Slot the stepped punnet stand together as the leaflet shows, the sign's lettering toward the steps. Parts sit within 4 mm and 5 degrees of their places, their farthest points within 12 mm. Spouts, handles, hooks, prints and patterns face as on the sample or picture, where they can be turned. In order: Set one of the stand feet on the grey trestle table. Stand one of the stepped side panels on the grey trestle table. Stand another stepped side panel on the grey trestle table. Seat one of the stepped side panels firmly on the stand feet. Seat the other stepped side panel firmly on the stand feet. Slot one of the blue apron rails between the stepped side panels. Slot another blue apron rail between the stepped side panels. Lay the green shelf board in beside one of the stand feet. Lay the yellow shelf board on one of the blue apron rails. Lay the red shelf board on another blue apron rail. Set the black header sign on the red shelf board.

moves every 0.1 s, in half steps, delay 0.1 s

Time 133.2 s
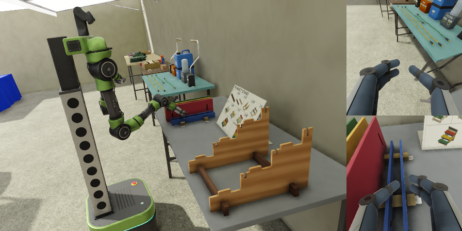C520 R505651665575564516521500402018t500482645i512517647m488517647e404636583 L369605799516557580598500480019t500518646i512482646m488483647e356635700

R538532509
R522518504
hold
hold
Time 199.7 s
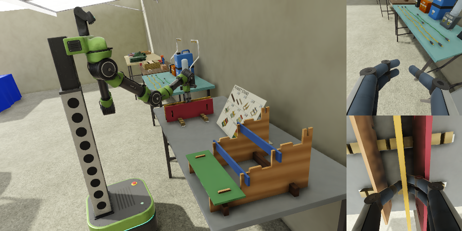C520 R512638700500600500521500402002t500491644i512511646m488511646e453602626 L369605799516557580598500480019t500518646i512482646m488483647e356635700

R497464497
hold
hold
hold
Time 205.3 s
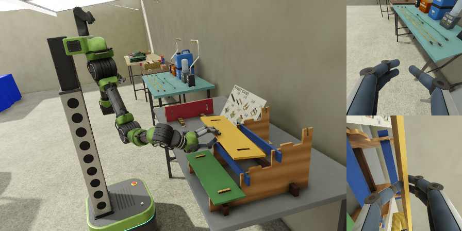C520 R533616478598495521496400496002t500491644i512511646m488511646e429620535 L369604799516557580598500480019t500518646i512482646m488483647e356635700

R543560496
R540544507
R532530509
R519516507
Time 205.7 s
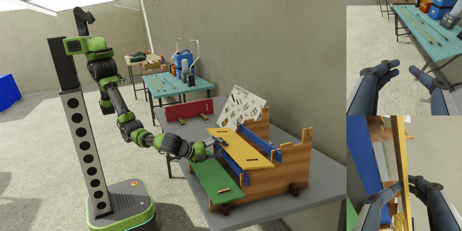C520 R540626478598497521497400500002t500491644i512511646m488511646e433618534 L369604799516557580598500480019t500518646i512482646m488483647e356635700

R507506504
hold
Ri500474485m500475486
hold
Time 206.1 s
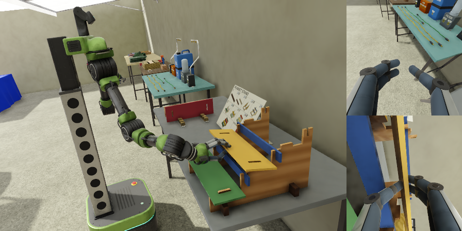C520 R541627478598497521497400500002t500491644i512511646m488511646e433618534 L369604799516557580598500480019t500518646i512482646m488483647e356635700

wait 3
R497496503
R495494504
hold
R497496503
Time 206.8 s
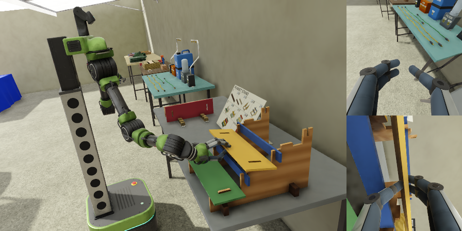C520 R541627478598497521497400500002t500491644i512511646m488511646e433618534 L369604799516557580598500480019t500518646i512482646m488483647e356635700

hold
hold
R501498502501500502500t500523488
R504502501499498504500
R507504502498498507500
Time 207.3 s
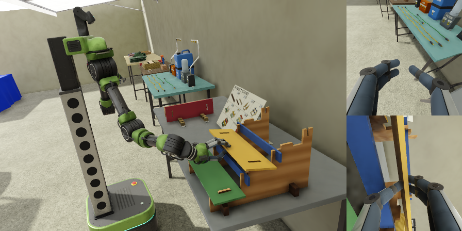C520 R542627479598499521499400500002t500491644i512511646m488511646e434618534 L369604799516557580598500480019t500518646i512482646m488483647e356635700

R506508500498498507500
R504510499
R501512498
R498510499
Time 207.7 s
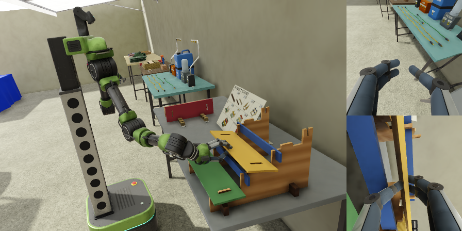C520 R543630478597502522502400501002t500491644i512511646m488511646e435617533 L369604799516557580598500480019t500518646i512482646m488483647e356635700

hold
hold
R496498501
hold
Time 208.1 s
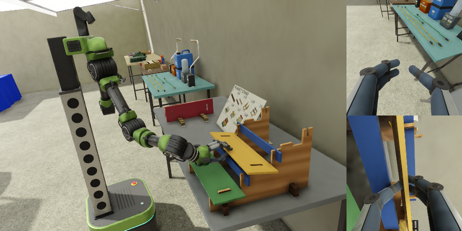C520 R543631478598502522502400501002t500491644i512511646m488511646e435617533 L369604799516557580598500480019t500518646i512482646m488483647e356635700

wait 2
R496496501501500502500
R496498501499500504500
R496498501498500507500i500473484m500474485
R496498501498498507500
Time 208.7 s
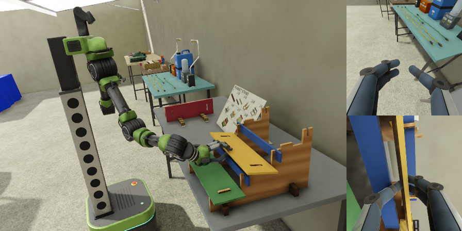C520 R543631478597504522504400501002t500491644i512510646m488510646e435617533 L369604799516557580598500480019t500518646i512482646m488483647e356635700

R496498501498498509500
R496500499498500509500
R496500499498500509500
R496500499498500509500
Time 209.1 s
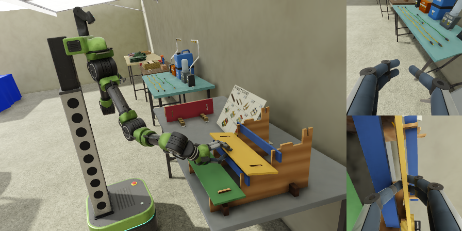C520 R542631478597509522509400502002t500491645i512510646m488510646e436616533 L369604799516557580598500480019t500518646i512482646m488483647e356635700

R496498501498500509500
R496498501497500509500
hold
R496498499498500507500
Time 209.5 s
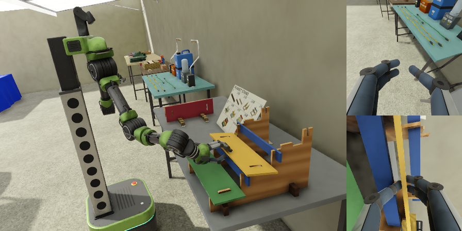C520 R542632478596515522514401503002t500490645i512510646m488510645e436616533 L369604799516557580598500480019t500518646i512482646m488483647e356635700

hold
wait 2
Rt500519491i500481490m500481490
Rt500507497i500493497m500493497
R498496501t500499500i500501500m500501500
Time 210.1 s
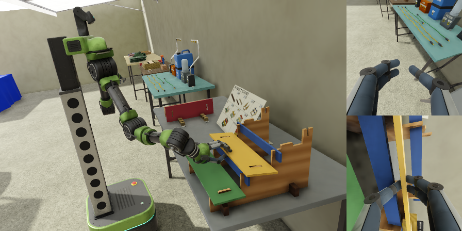C520 R542632478596517522516401504003t500489645i512510646m488510645e437615532 L369604799516557580598500480019t500518646i512482646m488483647e356635700

R496494501t500498500i500502500m500502500
R494496500t500497500i500503500m500503500
R487498498
R482500497
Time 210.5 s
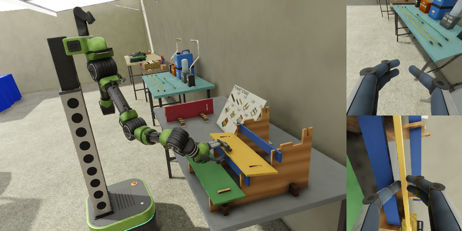C520 R541632478596517522516401504009t500487645i512513646m488513646e436616532 L369604799516557580598500480019t500518646i512482646m488483647e356635700

R480502497i500499500m500499500
R485506498t500498500i500499500m500499500
R487512500i500501500m500501500
R485514498
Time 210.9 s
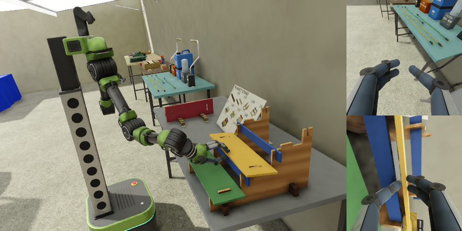C520 R539633477596517522516401504011t500484645i512513646m488513646e435617533 L369604799516557580598500480019t500518646i512482646m488483647e356635700

R478512496
R471504494499500502500m500501501
R464496492499500504500
R471478494497500511500
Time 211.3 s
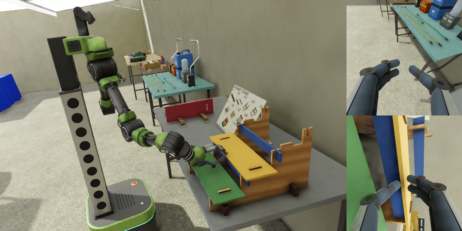C520 R535634476596518522517402504013t500484645i512514646m488514646e433618533 L369604799516557580598500480019t500518646i512482646m488483647e356635700

R480462497495500518500i500501501
R496446501494500529500
R507440504492500536500
R527450507492500542500
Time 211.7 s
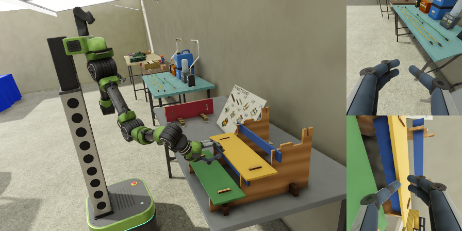C520 R534627476592534521534406507014t500484645i512515647m488514647e436615531 L369604799516557580598500480019t500518646i512482646m488483647e356635700

R545466512490500545500
R563482517488500545500
R574492518488498545500
R577496519488500545500
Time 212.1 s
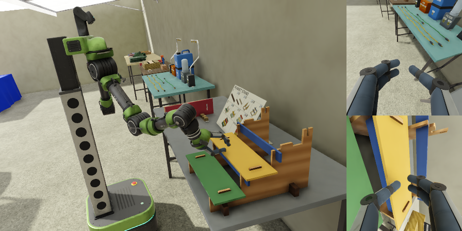C520 R542625478581555519554417512014t500484645i512515647m488514647e448605528 L369604799516557580598500480019t500518646i512482646m488483647e356635700

R574498518490500543500
R563502517491500538500
R552508514493500531500
R533520511494500521500
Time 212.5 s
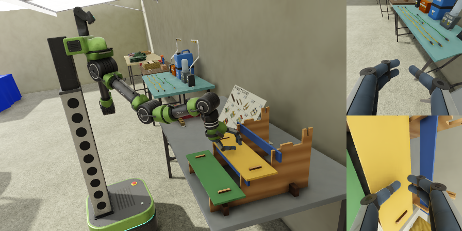C520 R554626481567573516571432517014t500484645i512515647m488514647e463590527 L369604799516557580598500480019t500518646i512482646m488483647e356635700

R514530506497500511500
R503534503
R498530501
R499522502t500498501
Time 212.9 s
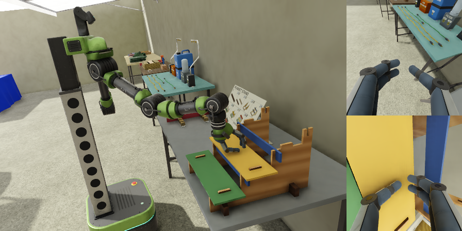C520 R555630481563576515574435517009t500489643i512515647m488514647e465586528 L369604799516557580598500480019t500518646i512482646m488483647e356635700

R501516502t500495502
R501498504t500492503
R503480503t500490504
R501464502t500489504
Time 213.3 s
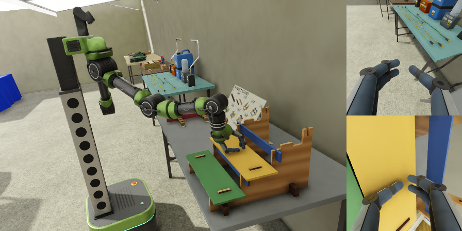C520 R556629481563577514575436517012t500486645i512515647m488514647e465586528 L369604799516557580598500480019t500518646i512482646m488483647e356635700

R499454502t500491503
R496458501t500496501
Rt500502499
Rt500504499
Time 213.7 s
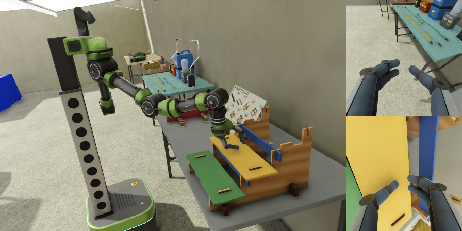C520 R556624481563576515574435517017t500481646i512515647m488514647e466585527 L369604799516557580598500480019t500518646i512482646m488483647e356635700

Rt500504499
hold
hold
R510484505504506499500t500499500i500501500m500502500
R526468509507512496500
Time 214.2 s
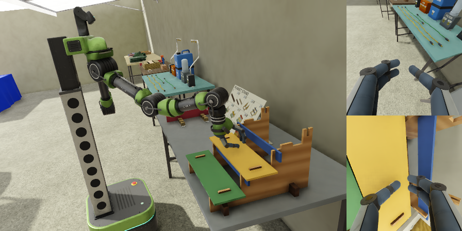C520 R556624481563576515574435517014t500484646i512515647m488515647e466585527 L369604799516557580598500480019t500518646i512482646m488483647e356635700

R543448518511520495500
R554438526513524494500
R566426539517530495500
R573420549522534496500
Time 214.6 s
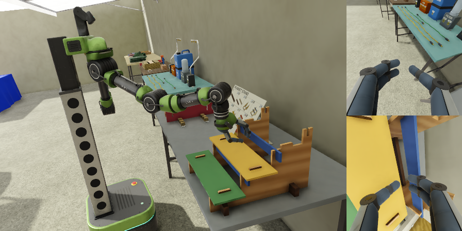C520 R563616484566574512574433505016t500482646i512516647m488516647e471577528 L369604799516557580598500480019t500518646i512482646m488483647e356635700

R578418564526538496500
R575422576527540498500
R571432590528540502500
R565442599528540504500
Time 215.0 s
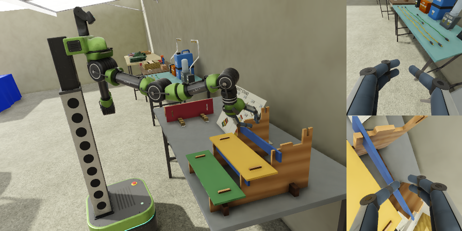C520 R578602496570571507571433476017t500482646i512516647m488516647e478564532 L369604799516557580598500480019t500518646i512482646m488483647e356635700

R560454611529538506500
R554464619528538508500
R547474628526538511500
R540484634525536513500
